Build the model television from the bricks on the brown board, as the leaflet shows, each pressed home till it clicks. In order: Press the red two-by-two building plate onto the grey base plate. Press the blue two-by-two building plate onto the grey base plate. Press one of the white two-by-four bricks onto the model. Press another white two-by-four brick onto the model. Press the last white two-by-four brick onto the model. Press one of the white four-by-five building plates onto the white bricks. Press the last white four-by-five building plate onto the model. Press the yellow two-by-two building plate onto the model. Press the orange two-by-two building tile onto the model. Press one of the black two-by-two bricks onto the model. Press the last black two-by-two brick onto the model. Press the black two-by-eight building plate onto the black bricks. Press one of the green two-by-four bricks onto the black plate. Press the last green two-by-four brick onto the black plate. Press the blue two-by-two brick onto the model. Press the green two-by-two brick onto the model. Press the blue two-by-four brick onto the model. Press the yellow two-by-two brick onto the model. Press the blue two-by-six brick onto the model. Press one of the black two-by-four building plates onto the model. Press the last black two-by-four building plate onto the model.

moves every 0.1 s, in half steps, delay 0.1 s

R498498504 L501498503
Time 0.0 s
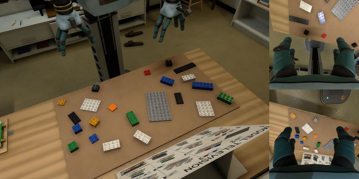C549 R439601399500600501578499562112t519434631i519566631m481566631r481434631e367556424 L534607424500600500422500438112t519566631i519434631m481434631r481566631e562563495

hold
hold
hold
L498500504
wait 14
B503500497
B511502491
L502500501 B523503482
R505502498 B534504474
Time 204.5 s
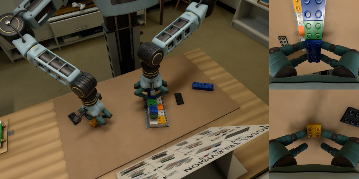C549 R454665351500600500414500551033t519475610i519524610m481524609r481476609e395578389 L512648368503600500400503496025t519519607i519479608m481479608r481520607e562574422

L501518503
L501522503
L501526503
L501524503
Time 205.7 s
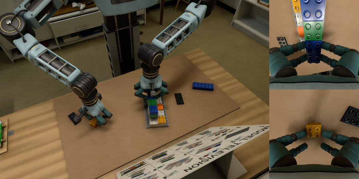C549 R454665351500600500414500551033t519475610i519524610m481524609r481476609e395578389 L512650368503600499400503496025t519519607i519478607m481479607r481520606e562575422

L502502501501500498500
hold
Rt500501500m500499500r500501500 Lt500487491i500520486m500519487r500482488
Rt500511499i500489499m500488500r500512500 L501502503503500499500t500493496i500511494m500510494r500491495
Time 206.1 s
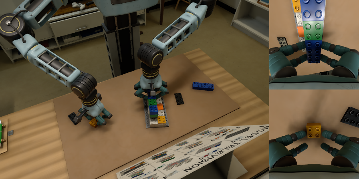C549 R454665351500600500414500551033t519475610i519524610m481524609r481476609e395578389 L512649368503600499400503496025t519519607i519478608m481479607r481520606e562575422

R502498501 Lt500501500i500499500m500499500r500501500
Rt500507500i500494500m500494500r500506500 Lt500502500i500498500m500498500r500502500
Rt500503498i500495497m500496497r500504497 L501500503t500504500i500498501m500498501r500503501
R499504502t500504497i500493496m500497497r500503497 L501494503t500505503i500498503m500497503r500504503
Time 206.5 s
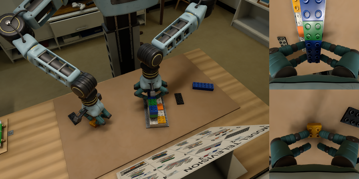C549 R454665351500600500414500551020t519483610i519519610m481515609r481485609e395578389 L512649368504600500400504497029t519521607i519476608m481477608r481522607e562575422

Rt500505497i500491496m500495497r500505497 L501486503t500505503i500497504m500497504r500505504
Rt500506497i500491496m500495498 L505468504500498500500i500497504m500497504
Ri500490495m500496498r500504498 L508448506500496500500i500499501m500499501r500502502
R501496503 L534442517499480502500
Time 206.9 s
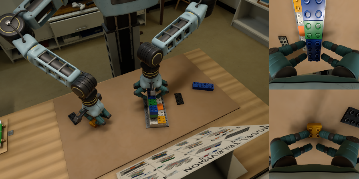C549 R454665351500600500414500551020t519483609i519519609m481511606r481489606e395578389 L512648368504600500400504496036t519526610i519473611m481474611r481526610e562574422

R501486503t500507496i500489494m500498498 L569452532499458502500
R507468505500498500500i500488494m500498499r500502499 L605478545497438501500
R518448510500494500500t500508496i500487493m500498499r500502499 L628506556499424502500i500500499
R541434522500488500500 L640530563499416502500
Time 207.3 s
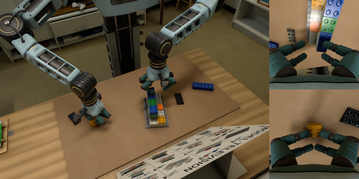C549 R454662351500600500413500550020t519483609i519518610m481508605r481491605e394576389 L523640373503600499404502473037t519526610i519473611m481474611r481526611e578570427

R570428535500480500500t500509495i500486491m500498499r500503499 L644544565499414502500
R595432548500472500500t500509494i500485490m500498499r500503498 L645550567499412502500
R613438556500468500500 L646550566499412502500
R623442562500464500500t500510494i500484489m500497498 L642550564501414503500
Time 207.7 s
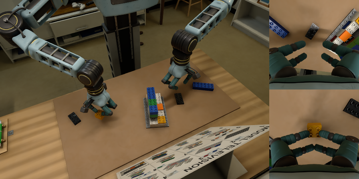C549 R466651356500600500408500540020t519483610i519518610m481507604r481493604e399576386 L547647382501600499428500431036t519526610i519474611m481474611r481526611e595573442

R628444562500462500500 L637550562501418503500
R629446565500462500500e599508458 L621548557502426501500
R629446565500462500500e609504460 L603544549500438500500
R625450563502464501500e613500466 L576538535500454500500
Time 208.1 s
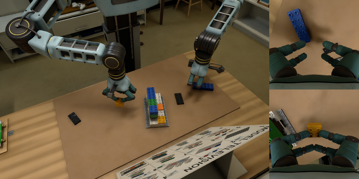C549 R487642366500600499402500520020t519483610i519518610m481506604r481493604e414578378 L569655391500600500465500406036t519526610i519474611m481474611r481526611e604574455

R620456561503464499500 L547532523500470500500
R606470552501468498500 L525522513
R586490544501474498500
R558506532500482500500
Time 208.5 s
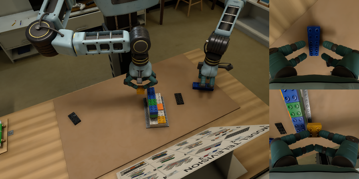C549 R506636374500600500400500500019t519483610i519518610m481506604r481493604e431578375 L577660394499600500482500402036t519526610i519474611m481474611r481526611e606575459

R531514518
R513514510 L497500501
hold
R499504502499500497500
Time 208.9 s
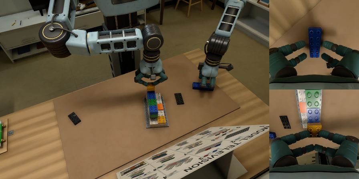C549 R512638377499600500400499495019t519483610i519518610m481506604r481493604e435579375 L577660394500600500482500402036t519526610i519474611m481474611r481526611e606575459

hold
R497500501
hold
hold
